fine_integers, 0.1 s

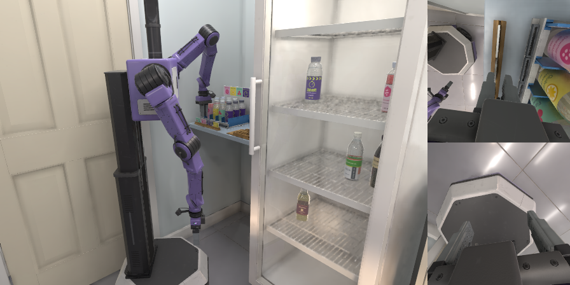R 199 -90 468, 0 0 -100, 0 -100 0, 94. L 254 482 977, 0 1 -100, 85 53 0, 16. Base. Camera 263 -1273 1341, 3 95 -30, 100 -4 -2
19903,-8996,46837,31397,-54,-38,9400,25413,48223,97650,-15125,-27469,-55,1622,0,0,0

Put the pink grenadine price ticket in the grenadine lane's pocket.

19905,-8991,46839,31396,-57,-38,9400,25152,47529,97046,-13858,-28143,-35,1622,1,0,3
